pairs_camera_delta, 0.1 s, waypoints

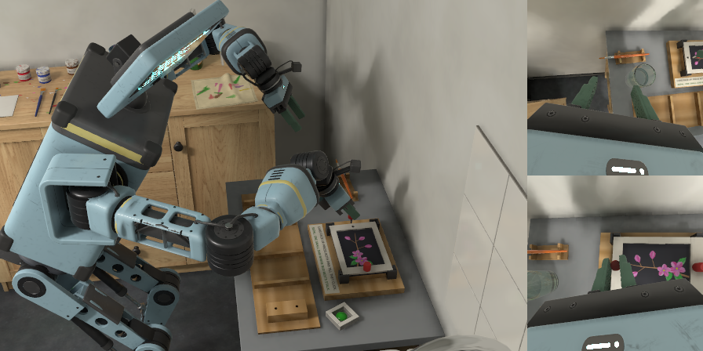R 222 90 1687, 56 53 63, 34 55 -76, 16. L 97 -154 1878, 58 72 39, -19 58 -80, 60. Base. Camera 1160, -4 -81 -58

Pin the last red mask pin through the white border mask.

R: position x=+1 y=+3 z=+4 rotation rx=+0.1 ry=+0.0 rz=-0.5 grip=-16 | L: position x=+0 y=+0 z=+0
